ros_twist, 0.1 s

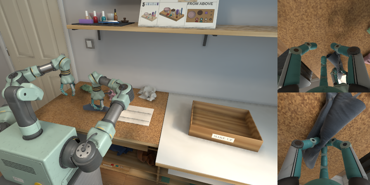R 520 -4 34, 0 0 -100, -100 2 0, 11, tips 0 -20 145, 9 7 143, -8 6 142. L 530 227 119, 0 0 -100, 100 9 0, 44, tips 0 30 146, 26 -15 147, -26 -15 147. Base. Camera -306 -514 666, 85 22 -47, 26 -97 1

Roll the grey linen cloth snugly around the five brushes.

right_twist: {linear: {x: -0.007, y: -0.004, z: 0.035}, angular: {x: 0.03, y: -0.17, z: -0.06}}
right_gripper: {position: 0.000}
right_thumb: {thumb_x: 0.000, thumb_y: 0.000, thumb_z: 0.000}
right_index: {index_x: 0.000, index_y: 0.000, index_z: 0.000}
right_middle: {middle_x: 0.000, middle_y: 0.000, middle_z: 0.000}
left_twist: {linear: {x: 0.000, y: 0.000, z: 0.000}, angular: {x: 0.00, y: 0.00, z: 0.00}}
left_gripper: {position: 0.044}
left_thumb: {thumb_x: 0.000, thumb_y: 0.000, thumb_z: 0.000}
left_index: {index_x: 0.000, index_y: 0.000, index_z: 0.000}
left_middle: {middle_x: 0.000, middle_y: 0.000, middle_z: 0.000}
cmd_vel: {linear: {x: 0.000, y: 0.000}, angular: {z: 0.00}}
